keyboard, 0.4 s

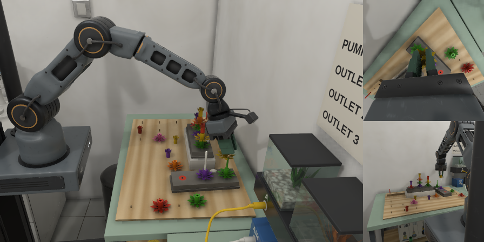R 156 452 720, 33 93 -17, -47 0 -88, 13. Base. Camera 613, 1 45 89, 100 -3 0

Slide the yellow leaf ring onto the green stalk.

> a11 f10 w37 q1 x13
